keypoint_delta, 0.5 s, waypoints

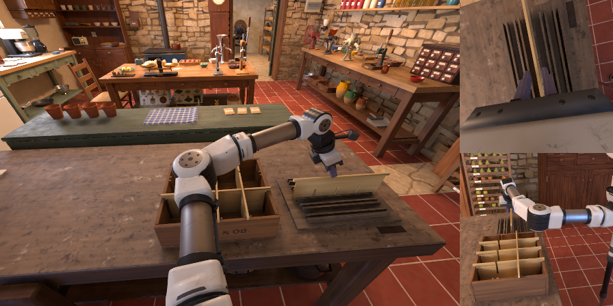R 350 440 499, 48 87 5, 10 0 -100, 22. Base. Camera 1412, 0 59 81, 100 0 0

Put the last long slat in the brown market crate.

R519547502501501498501501498 B500500500
